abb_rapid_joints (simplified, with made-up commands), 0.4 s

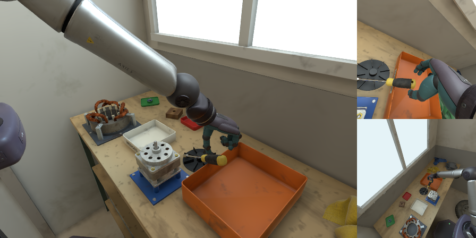R joints 50 54 18 81 0 12 -25, 588 -354 979, 0 0 -100, 95 -32 0, 52, tips 15 13 124, 23 80 126, 6 80 125, -10 40 65, -22 39 59. Torso joints 797. Base. Camera 221 -652 1360, 51 69 -51, 78 -62 -5
MoveAbsJ [50.5,53.6,18.5,81.2,0.3,12.4,-25.4], v10, fine, tool0;
g_MoveTo 52.1;
Set_thumb [15.3,13.3,124.4];
Set_index [23.4,80.3,125.6];
Set_middle [6.4,80.5,125.3];
Set_ring [-10.4,40.1,65.5];
Set_little [-21.8,39.0,59.4];
Set_torso [797.1];
Set_base [0.0,0.0,0.0];

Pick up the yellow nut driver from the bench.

MoveAbsJ [50.0,58.2,17.9,80.9,-0.2,7.6,-25.9], v100, fine, tool0;
g_MoveTo 52.0;
Set_thumb [15.3,13.4,124.4];
Set_index [24.2,80.6,125.3];
Set_ring [-10.5,40.1,65.5];
Set_little [-21.4,39.3,58.7];
